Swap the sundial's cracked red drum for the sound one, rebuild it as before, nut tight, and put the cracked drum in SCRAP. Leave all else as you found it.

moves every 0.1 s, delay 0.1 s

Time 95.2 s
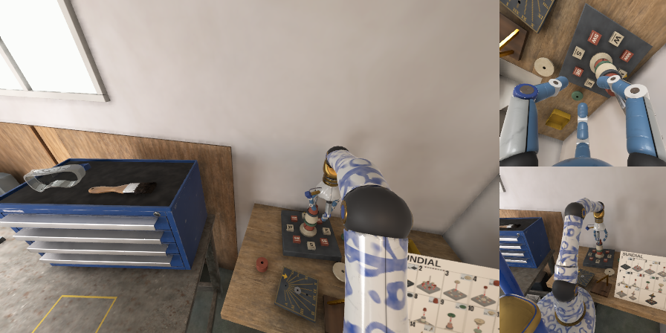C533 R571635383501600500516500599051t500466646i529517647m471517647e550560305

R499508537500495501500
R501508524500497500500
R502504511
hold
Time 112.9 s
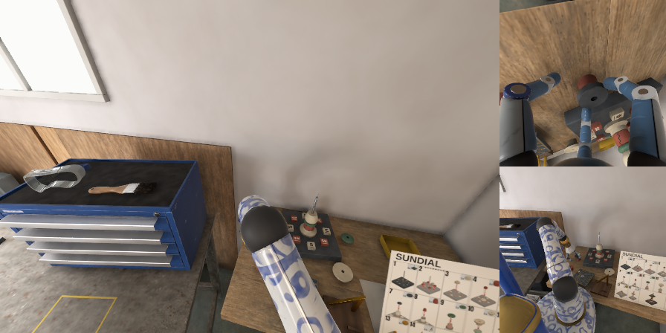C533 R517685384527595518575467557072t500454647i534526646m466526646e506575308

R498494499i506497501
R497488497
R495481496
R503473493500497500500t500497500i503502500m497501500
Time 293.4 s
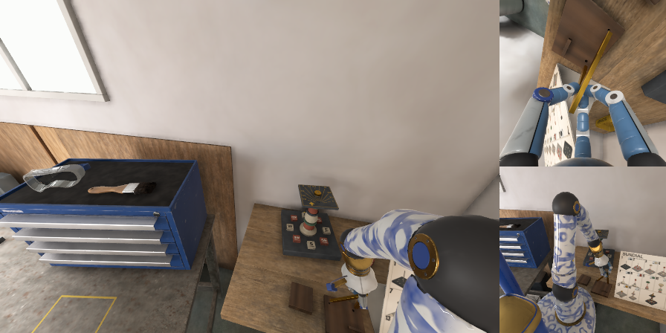C533 R587660315531595493525500597003t500486647i505505646m493504645e550540268

R498454508500489500500
R497450517500484500500
R495449525499480501500
R493450533499476501500i484485487m514489490
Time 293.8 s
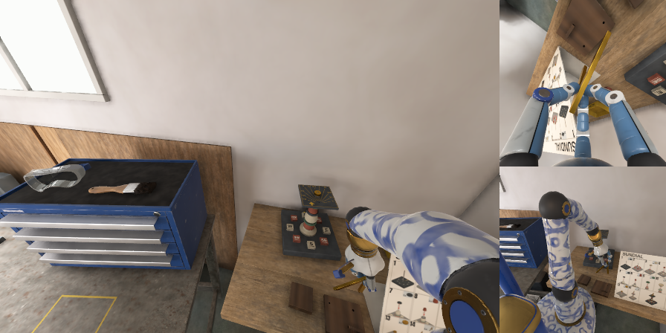C533 R585639323531595500503500600003t500486647i505504646m493504645e545538256

R493453537500474500500
R493456541500472500500
R492459544499470500500
R492462547499469500500
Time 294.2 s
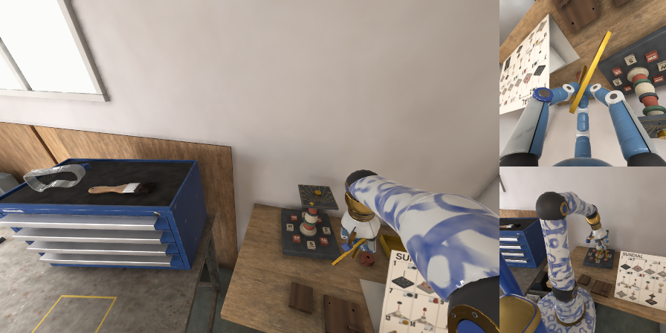C533 R582620340528595511462500593003t500486647i505504646m493504645e545538257

R492464548500469501500
R491466549500468501500
R491469551500468500500i485485487m513488490
R491472553500470500500
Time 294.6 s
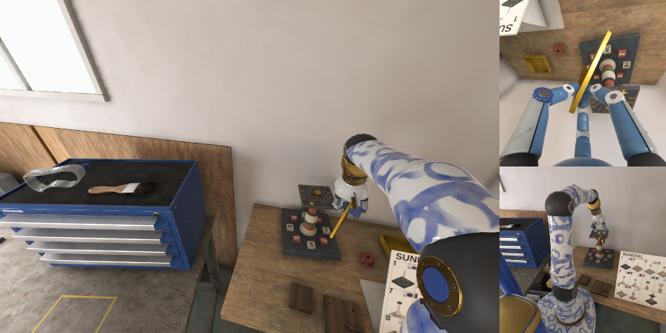C533 R578605362520596522424501565003t500486647i505504646m493504645e548541269

R491474554501471500500
R490478555501473500500
R490482556501475500500
R490493557500478500500
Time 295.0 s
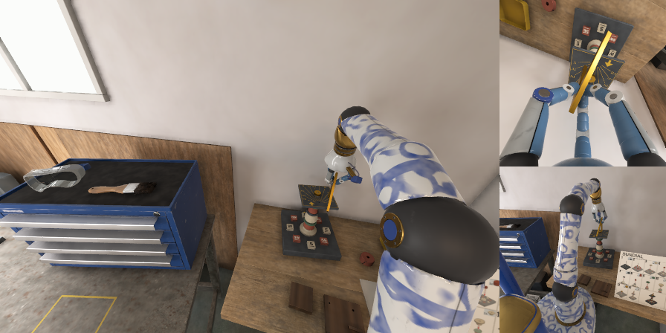C533 R573595386509596527405501530003t500486647i505504646m493504645e554549289

R491504552501482500500
R494512534501488500500
R497515515501493500500t500518490i486484487m512488490
R500509504
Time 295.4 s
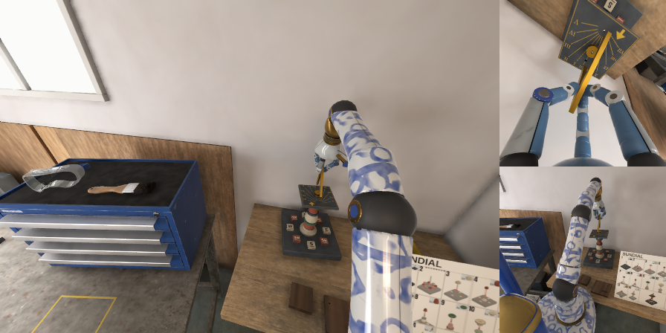C533 R570600401503596528401500511003t500486647i505504646m493504645e557561305

R501502501
hold
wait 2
Rm511489491
R500500500
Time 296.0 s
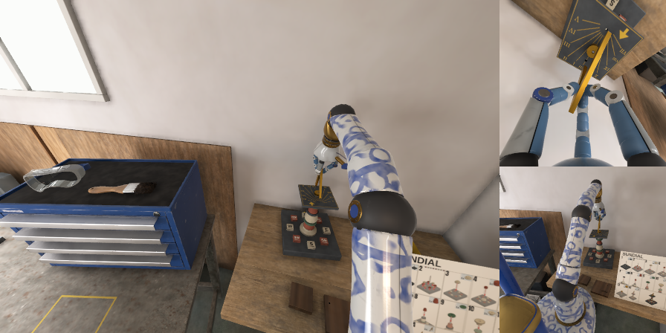C533 R570601401503596529401500511003t500486647i505504646m493504645e557561305

R499503500498500498500
R499506500497500497500
R499508500498500498500
R499509499499500499500
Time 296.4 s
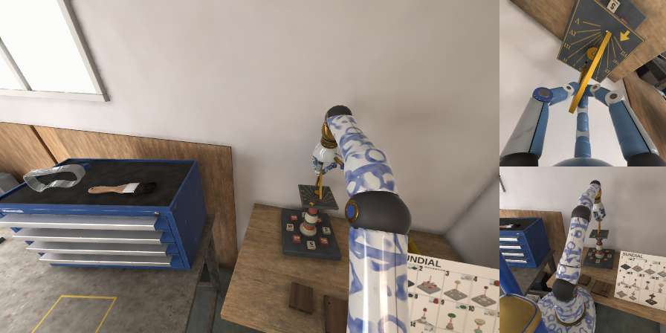C533 R570603401506596527401503511003t500486647i505504646m493504645e556562306

R500506499
hold
Rt500519490i487483488m510488492
hold
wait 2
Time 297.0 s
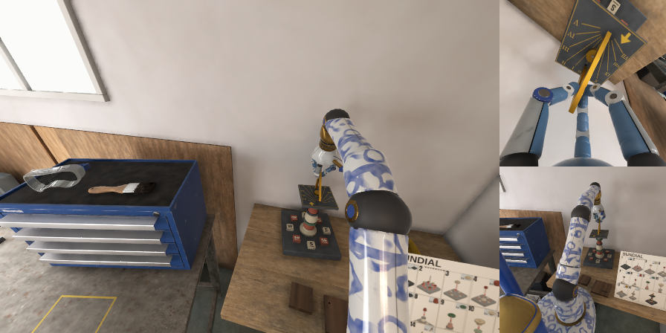C533 R570605401506596526401504511003t500486647i505504646m493503645e556562306

hold
R500502500499500500500
R500504500
R500505500
R500504499
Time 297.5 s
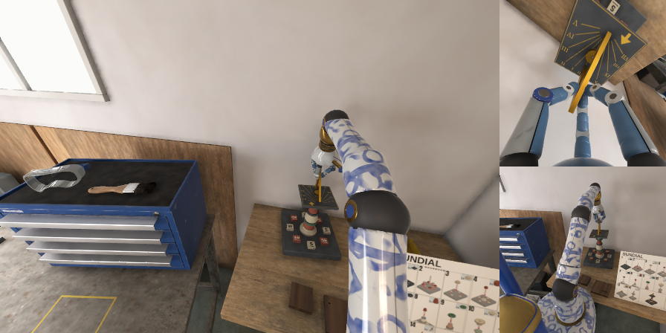C533 R570606401506596525401504511003t500486647i505504646m493503645e556562306

R500502499t500520489i488483488m509489493
hold
hold
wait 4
R500501500t500531479i477478477m520483483
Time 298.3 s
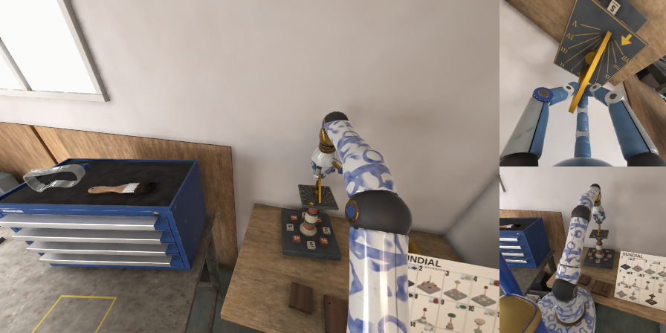C533 R570607401506596526401504511003t500486647i505504646m493504645e556562306

R500502500t500539467i467474460m531478467
R500504500t500540466i466473459m531477466
R500505499t500539467i468473460m530477467
R501506499t500536471i468473459m535479461
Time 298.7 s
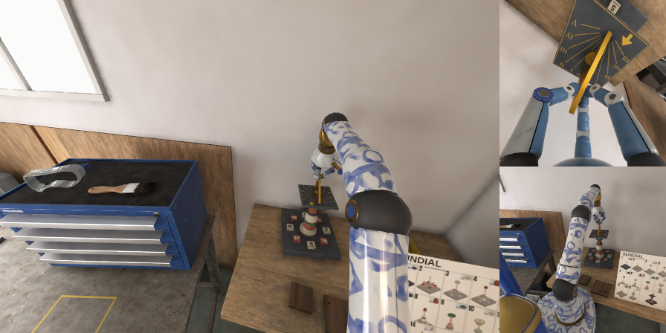C533 R570608401506596526401504511000t500487646i503504645m495504644e556561305

R501507499
hold
hold
R499503500
